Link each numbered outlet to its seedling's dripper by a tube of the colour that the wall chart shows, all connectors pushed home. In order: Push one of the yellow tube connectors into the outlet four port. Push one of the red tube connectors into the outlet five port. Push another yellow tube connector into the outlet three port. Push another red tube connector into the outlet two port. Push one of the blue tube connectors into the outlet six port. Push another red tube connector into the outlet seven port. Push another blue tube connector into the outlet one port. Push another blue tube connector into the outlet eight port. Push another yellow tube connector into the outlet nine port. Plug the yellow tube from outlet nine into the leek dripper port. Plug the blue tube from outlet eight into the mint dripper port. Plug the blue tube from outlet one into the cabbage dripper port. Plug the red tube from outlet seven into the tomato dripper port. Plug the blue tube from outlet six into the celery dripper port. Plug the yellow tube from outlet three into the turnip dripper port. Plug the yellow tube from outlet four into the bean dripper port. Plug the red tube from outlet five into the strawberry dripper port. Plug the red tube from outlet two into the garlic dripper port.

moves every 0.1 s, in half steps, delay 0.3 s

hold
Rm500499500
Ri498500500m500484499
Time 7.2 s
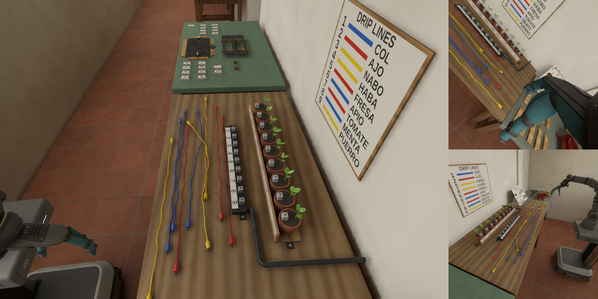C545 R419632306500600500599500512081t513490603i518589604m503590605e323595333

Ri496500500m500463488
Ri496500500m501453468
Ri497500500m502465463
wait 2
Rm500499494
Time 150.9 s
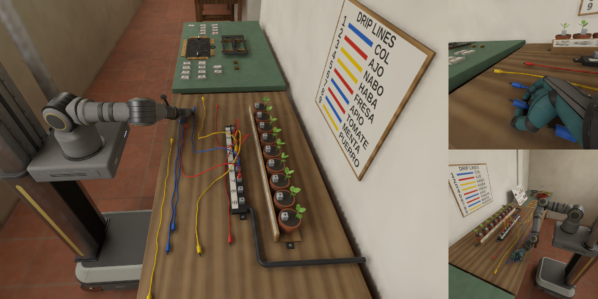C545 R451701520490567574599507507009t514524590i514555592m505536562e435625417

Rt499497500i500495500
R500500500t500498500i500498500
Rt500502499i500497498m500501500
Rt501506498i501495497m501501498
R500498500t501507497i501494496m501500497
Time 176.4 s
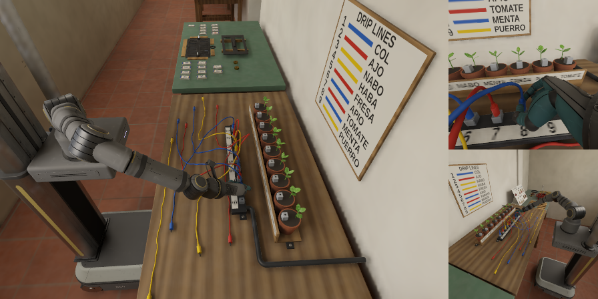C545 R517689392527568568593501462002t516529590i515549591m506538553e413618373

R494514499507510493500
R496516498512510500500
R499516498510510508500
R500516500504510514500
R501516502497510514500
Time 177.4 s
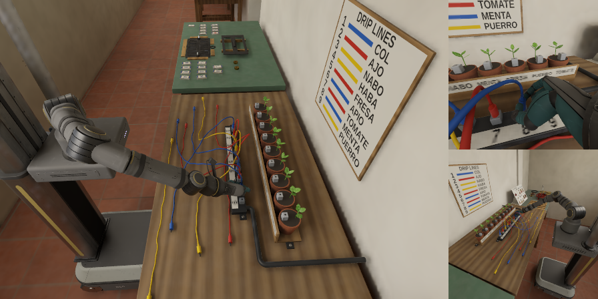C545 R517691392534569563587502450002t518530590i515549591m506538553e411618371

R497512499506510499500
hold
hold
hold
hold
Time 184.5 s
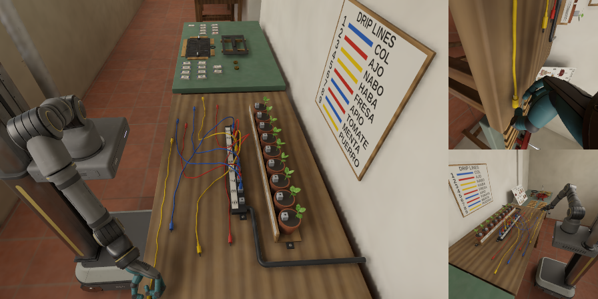C545 R448699300499565424600507505012t515522591i514557592m505536562e390602364

hold
Rt500505500i501495500
hold
R500504500
Rt500502500i501495500
Ri501495500
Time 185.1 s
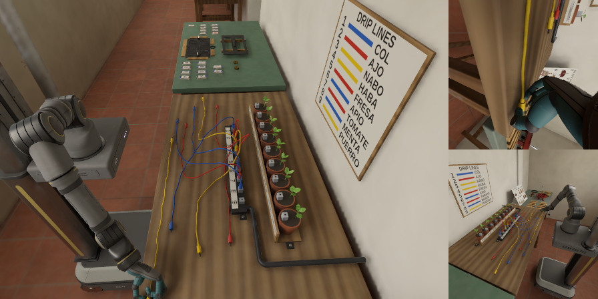C545 R448701300499564423600507505009t515524591i514555592m505536562e390603364

R498504501t500501500i501495500
Ri500499500
Rt500500499i500498499
Rt500502498i500496498m500500498
Rt500504497i501494497m500500497
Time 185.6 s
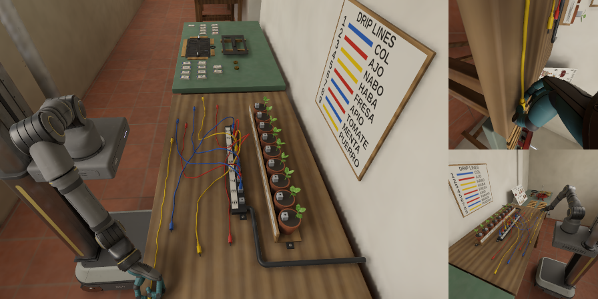C545 R449701300499564423600507505004t515527591i515550592m505536562e390603364

hold
Rt501505498i501494498m500500497
hold
Rm500500497
hold
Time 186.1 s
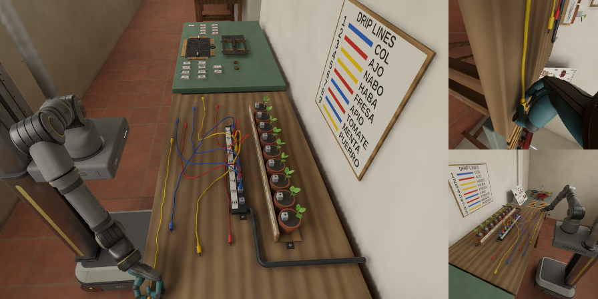C545 R449701300499564423600507505003t515528590i515550591m506537559e390603364

hold
R498484501t501509496i502491496m500500498
R499460503t501511495i502489494m500500498
R507424507508504497500t501510496i502491495m500500498
R518402517516506495500t501506497i501494497m500501498
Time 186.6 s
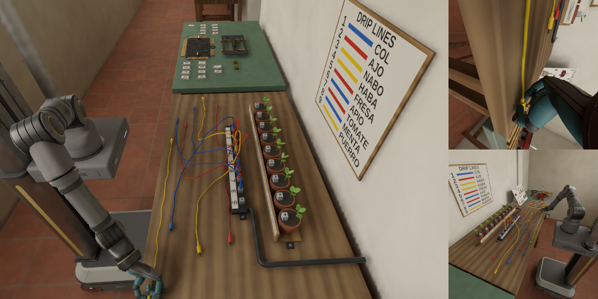C545 R448701300499565424600507505003t515528590i516549591m506537556e390602364

R533396534528510492500t501505498i501495498
R544404548536512489500t500505498
R554418556541514486500t500506498i500494497
R557432561544514487500t500507497i501492496
R560444562545514486500t501505498i501495497
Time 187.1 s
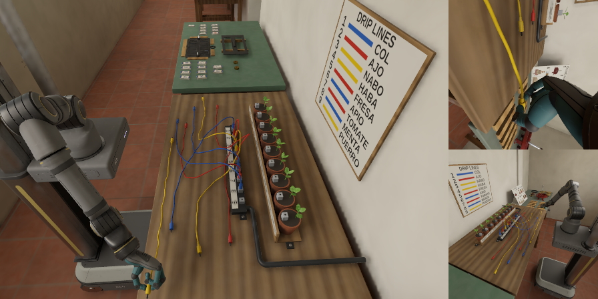C545 R453683305498574433600503501003t515528590i516549592m506538553e387589371

R559454564545514486500t501506498i501494497
R560464566545514486500t501508497i502493496
R559472564543514485500t501509496i502491495
R559480564543514485500t501510495
R557484564543514485500t501508496
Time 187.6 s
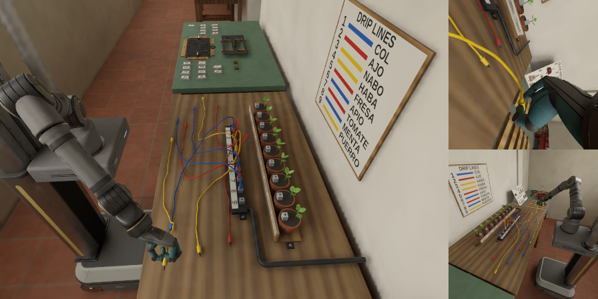C545 R465672319501591459599494489003t515528590i515549592m506538553e387583376

R557488564545514486500t501510495i501490494
R557490564545514486500t501511495i501489494
R557492564545514486500t501511494
R555494565544514484500
R555496565543514485500i502489493
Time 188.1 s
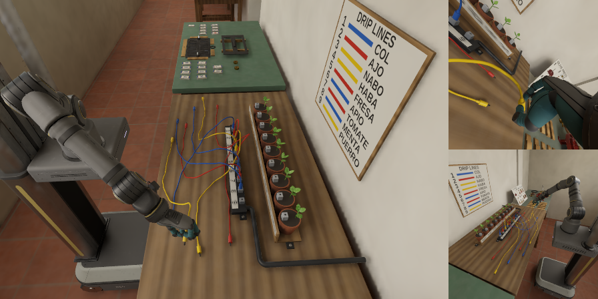C545 R477668333508599490597489476003t515528591i515549592m506538553e389584376

R556498566543516485500
R559502567544516487500
R559502567545516486500
R561506570544514484500
R562506572544514484500
